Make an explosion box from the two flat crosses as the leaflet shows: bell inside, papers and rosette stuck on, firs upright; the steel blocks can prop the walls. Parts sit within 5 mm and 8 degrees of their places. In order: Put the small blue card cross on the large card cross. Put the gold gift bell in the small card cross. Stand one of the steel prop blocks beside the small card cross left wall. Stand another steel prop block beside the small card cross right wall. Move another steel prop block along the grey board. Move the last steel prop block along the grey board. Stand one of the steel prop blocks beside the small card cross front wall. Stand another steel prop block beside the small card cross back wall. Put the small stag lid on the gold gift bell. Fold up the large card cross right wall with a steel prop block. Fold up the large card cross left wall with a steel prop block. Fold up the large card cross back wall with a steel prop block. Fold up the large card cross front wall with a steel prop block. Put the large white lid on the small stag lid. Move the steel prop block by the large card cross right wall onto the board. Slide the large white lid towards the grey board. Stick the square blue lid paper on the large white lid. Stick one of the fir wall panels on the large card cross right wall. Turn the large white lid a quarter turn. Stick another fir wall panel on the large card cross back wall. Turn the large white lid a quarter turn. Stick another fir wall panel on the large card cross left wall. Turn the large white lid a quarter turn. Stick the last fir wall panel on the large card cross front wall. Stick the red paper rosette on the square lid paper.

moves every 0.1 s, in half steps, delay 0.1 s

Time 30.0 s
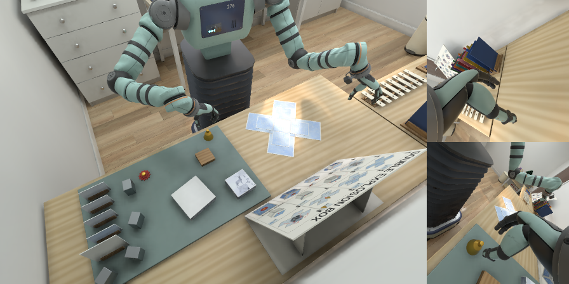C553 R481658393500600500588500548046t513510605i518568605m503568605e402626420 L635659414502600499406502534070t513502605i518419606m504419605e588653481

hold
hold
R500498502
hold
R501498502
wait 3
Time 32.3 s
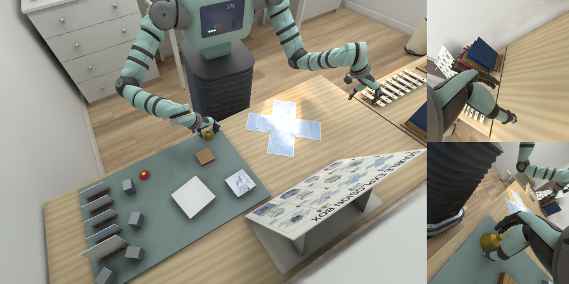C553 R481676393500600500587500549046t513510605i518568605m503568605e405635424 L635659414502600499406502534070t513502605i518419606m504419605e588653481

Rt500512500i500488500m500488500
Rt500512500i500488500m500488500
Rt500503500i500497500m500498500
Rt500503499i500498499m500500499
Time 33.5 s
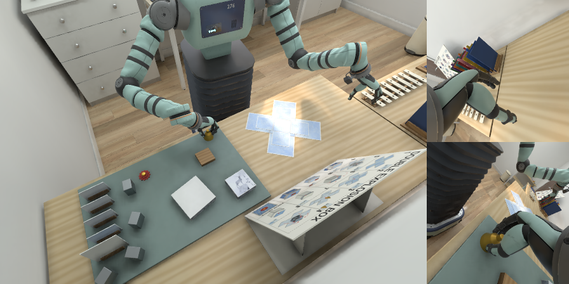C553 R481676394500600500587500549024t513520604i518557605m503557605e405635424 L635659414502600499406502534070t513502605i518419606m504419605e588653481

R500460502
R503448503
R518442504500502500500
R537444509500506500500
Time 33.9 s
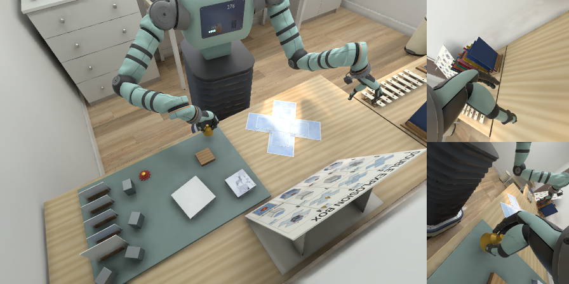C553 R482666394500600499588500548024t513520604i517557605m503557605e404632422 L635659414502600499406502534070t513502605i518419606m504419605e588654481

R571466514500510500500
R600488519500512498500
R612496522500514498500
R614496522500514500500e591520480
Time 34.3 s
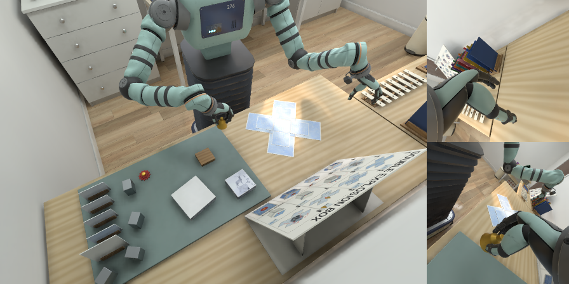C553 R499661396500600500591500541024t513520604i517557605m503557605e413630416 L635659414502600499406502534070t513502605i518419606m504419605e588654481

R614496522500514500500
R614496522499516498500
R614498522499516498500
R613498524499514498500
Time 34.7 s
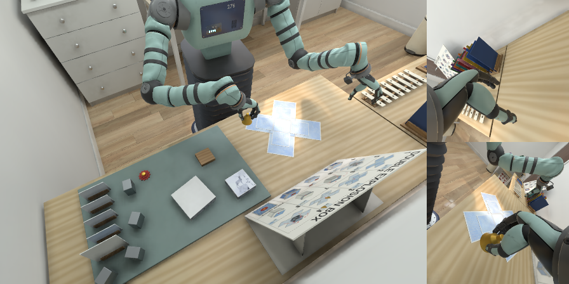C553 R524661400499600500595501531024t513520604i517557605m503557605e433633412 L636659414502600499406502534070t513502605i518419606m504419605e588654481

R614496522499516498500
R612498522499518498500e602498513
R606502520499514498500e598498521
R592506519499512498500
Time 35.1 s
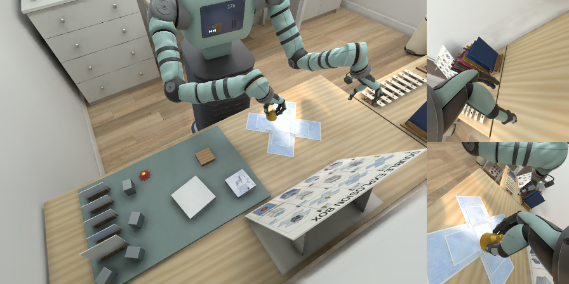C553 R549661404499600500598501520024t513520604i517557605m503557605e455632412 L636659414502600499406502534070t513502605i518419606m504419605e588653481

R558516514
R523520507
R503514503
hold
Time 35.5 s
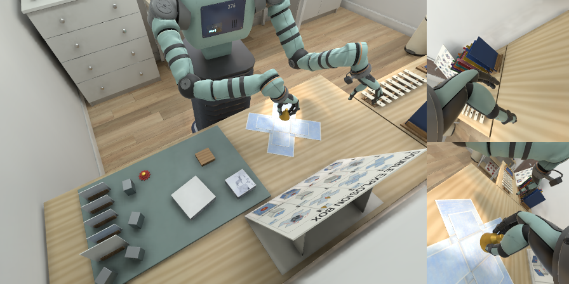C553 R561665406500600500599500516024t513520604i517557605m503557605e467631415 L636659414502600499406502534070t513502605i518419606m504419605e588654481

hold
hold
hold
hold
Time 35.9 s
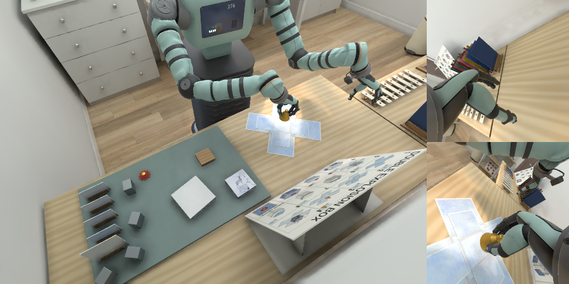C553 R561665406500600500599500516024t513520604i517557605m503557605e467632416 L636659414502600499406502534070t513502605i518419606m504419605e588653481

hold
R496494501
hold
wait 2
R496510501
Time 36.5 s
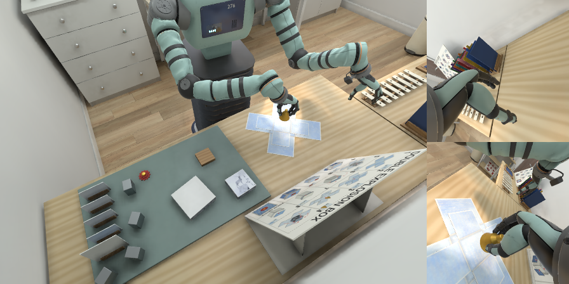C553 R560665406500600500599500516024t513520604i517557605m503557605e467632416 L636659414502600499406502534070t513502605i518419606m504419605e588653481

R496526499
R498536500500502500500
R498540501
R498532501
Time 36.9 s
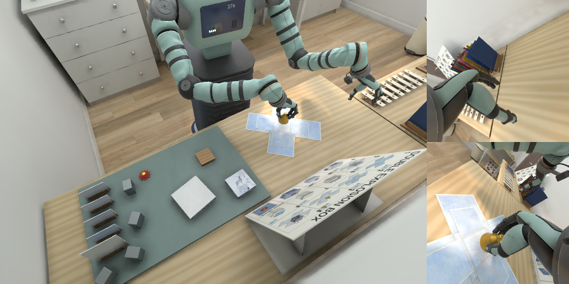C553 R560670406500600500599500515024t513520604i517557605m503557605e467634417 L636659414502600499406502534070t513502605i518419606m504419605e588653481

R498520501500500500500t500511498i500494499
R498514501
R498510501
R498504501
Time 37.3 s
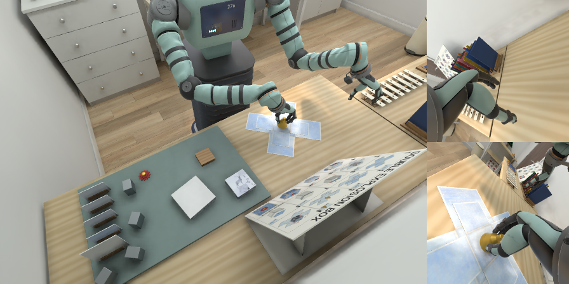C553 R560677406500600500599500515024t513520605i518557605m503557605e467637419 L636659414502600499406502534070t513502605i518419606m504419605e588653481

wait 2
Rt500505499i500497499m500498499
R498500501t501500500i500499500m500499500
Rt500499500i500501500m500501500
Rt500499500i500502500m500502500
Rt500498500i500503500m500503500
Rt500497500i500503500m500503500
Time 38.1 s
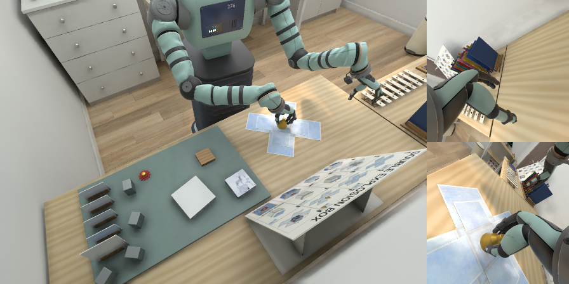C553 R560678406500600500599500515027t513518605i518558605m503558605e467637419 L636659414502600499406502534070t513502605i518419606m504419605e588653481

Rt500492500i500508500m500509500
Rt500492500i500509500
Ri500507500
hold
